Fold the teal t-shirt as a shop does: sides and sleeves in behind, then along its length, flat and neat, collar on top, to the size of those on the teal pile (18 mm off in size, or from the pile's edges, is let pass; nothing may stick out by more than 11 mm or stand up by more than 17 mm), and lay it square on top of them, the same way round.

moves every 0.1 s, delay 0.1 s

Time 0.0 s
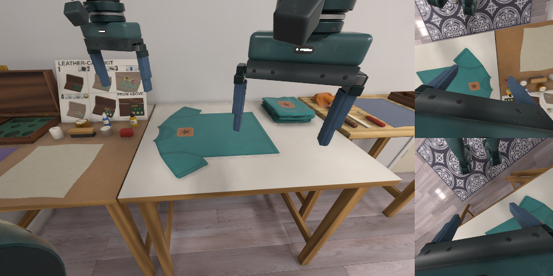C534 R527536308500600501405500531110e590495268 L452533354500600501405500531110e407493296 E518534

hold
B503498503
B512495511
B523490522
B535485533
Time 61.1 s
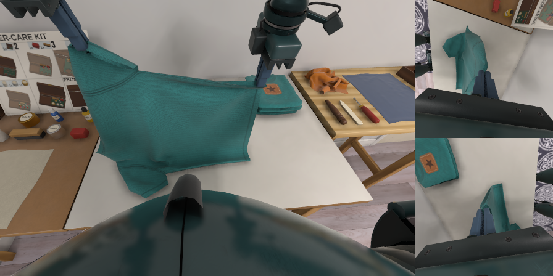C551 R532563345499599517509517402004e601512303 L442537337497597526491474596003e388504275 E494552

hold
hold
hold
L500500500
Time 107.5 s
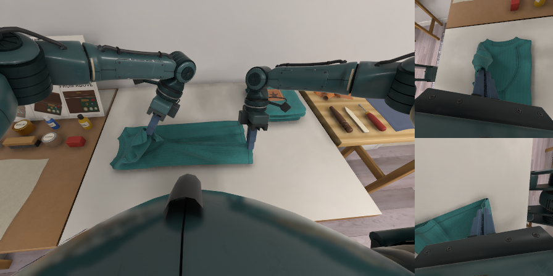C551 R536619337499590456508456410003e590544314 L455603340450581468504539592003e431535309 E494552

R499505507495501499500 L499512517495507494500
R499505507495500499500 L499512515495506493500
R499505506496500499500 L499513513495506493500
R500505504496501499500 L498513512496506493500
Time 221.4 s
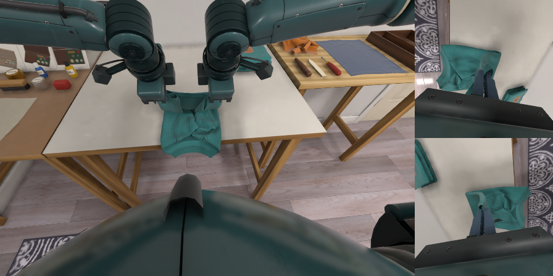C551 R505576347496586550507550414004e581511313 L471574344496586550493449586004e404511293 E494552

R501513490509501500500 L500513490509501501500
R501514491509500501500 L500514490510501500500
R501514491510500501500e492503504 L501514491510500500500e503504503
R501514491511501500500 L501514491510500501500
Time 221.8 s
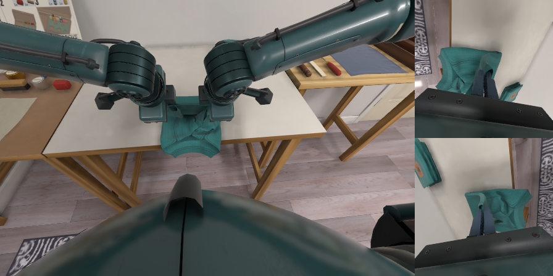C551 R506582343495578562506562422004e578513315 L471580340496578562494438578004e404514294 E494552

R501513491511501500500 L501514491511501501500
R501514491511501501500 L500514491511501501500
R501514492511501501500 L500514492511500501500
R501514492511500500500 L500514493511500501500
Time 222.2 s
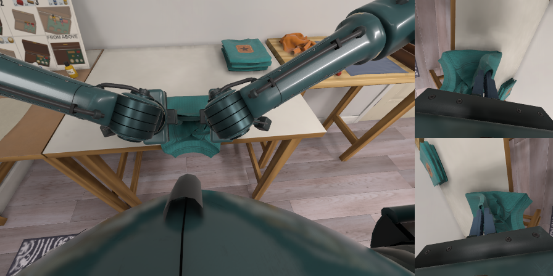C551 R506588339495567574504574433004e572517318 L471586336495567574496426567004e407519298 E494552

R500514493511500500500 L500514493511501501500
R500514493511500501500 L501514494512501501500
R500513494511501501500 L501513494512500501500
R501512495511501500500 L500512495511500500500
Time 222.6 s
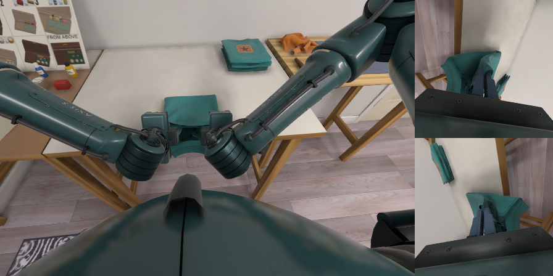C551 R506594335495553584503585447004e563525321 L472593334495553585497415553004e412527303 E494552

R501512495511500500500 L500512495510501500500
R500512495510500500500 L500512495510501501500
R500511496509501501500 L501511496509500501500
R500510497508501500500 L500510496508500500500
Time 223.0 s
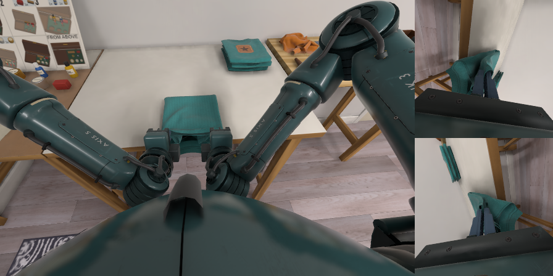C551 R506599333495539592502592461004e555534322 L472598331495539592498408539004e417536305 E494552

R501509497508500500500e484514500 L500509497507500500500
R500505498 L500505498505500500500
R500502499
hold
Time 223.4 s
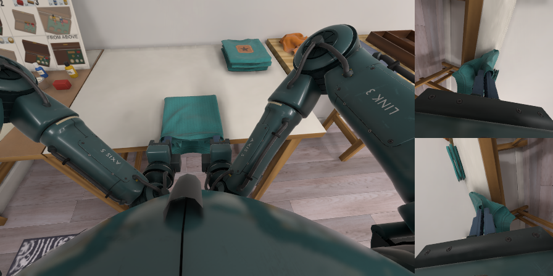C551 R506602332495531595502595469004e550538321 L472601330495531595498405531004e420541306 E494552

hold
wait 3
R500500502 L500500502
R500500504 L500500504 B498500500
R500500506 L499500505 B495500500
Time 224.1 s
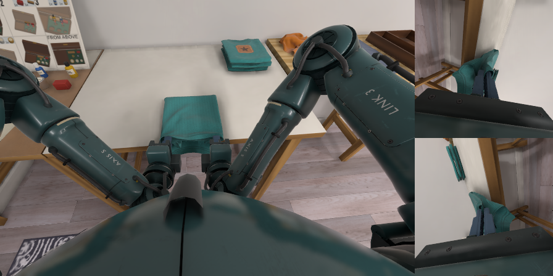C551 R506602332495531595502595469004e550538322 L472601331495531595498405531004e420541306 E494552

R499499507 L499500507 B492500500
R499499508 L499500509 B490500500
R499500510 L499500511 B489500500
R499500512 L499500512 B488500500
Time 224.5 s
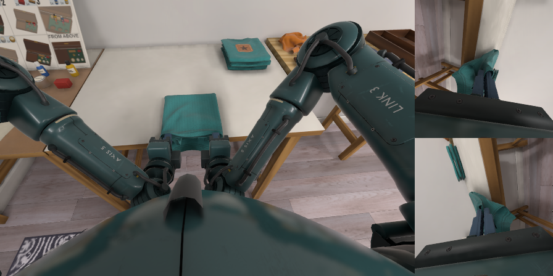C551 R506602336495531595502595469004e552536321 L471601334495531595498405531004e419539305 E494552

R499500513 L499500513 B487500500
R498500514 L499500514 B486500500
R498500515e502493500 L498500515 B485500500
R498500516e502492500 L498500515 B484500500
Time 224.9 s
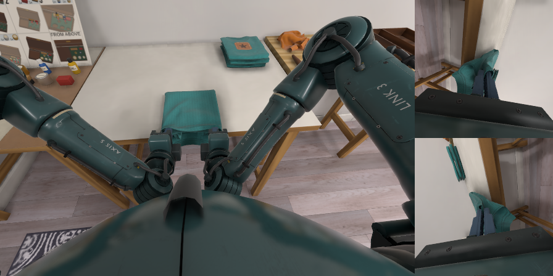C551 R505602342495531595502595469004e554534321 L471601340495531595498405531004e417538304 E494552

R498500515 L498500515 B484500500
R499501515 L499500515 B484500500
R499500515 L498500515 B485500500
R499500514 L498500514 B486500500
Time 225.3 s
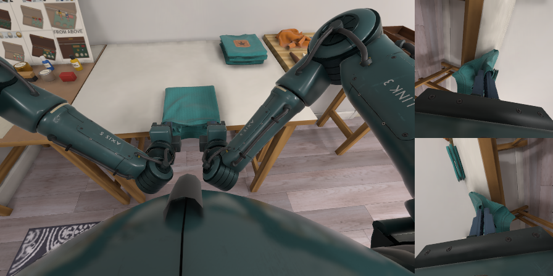C551 R504602348495531595502595469004e555533322 L470601346495531595498405531004e416536305 E494552

R498500513 L499500513 B487500500
R499500512 L499500512 B488500500
R499500510 L499500510 B489500500
R499500508 L499500508 B491500500
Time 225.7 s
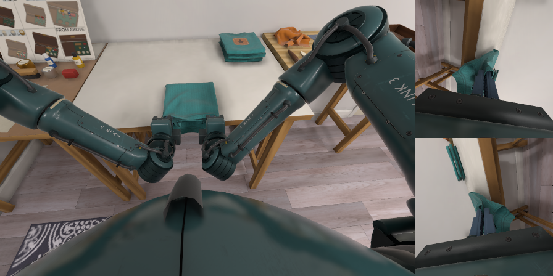C551 R504602354495531595502595469004e556532321 L469601353495531595498405531004e415536304 E494552

R499500506 L499500506 B493500500
R500500505e499497500 L500500505 B495500500
Re499497500 L500500503
hold
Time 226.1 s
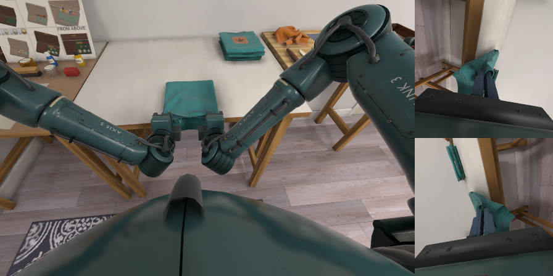C551 R504602357495531595502595469004e556531322 L469601355495531595498405531004e415536304 E494552

hold
R500501500
hold
hold
hold
